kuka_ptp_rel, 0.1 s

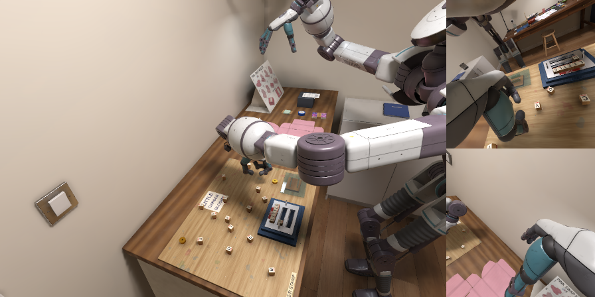R joints 115 60 -47 115 -101 107 -134, 620 -311 1376, 0 0 -100, 100 0 0, 119, tips 21 -14 152, 30 130 154, 6 130 155. L joints 111 24 -101 75 119 -101 -123, 698 87 937, 1 5 -100, 100 9 2, 10, tips 24 -37 133, 26 -79 135, 9 -55 93. Torso joints 474. Base. Camera 642 915 1644, 19 -81 -56, -98 -18 -8

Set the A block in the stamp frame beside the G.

R: PTP_REL {A1 0.06, A2 -0.01, A3 0.02, A4 -0.04, A5 0.01, A6 0.03, A7 -0.03}
L: PTP_REL {A1 -0.37, A2 -3.14, A3 0.45, A4 -4.24, A5 0.99, A6 0.21, A7 0.59}
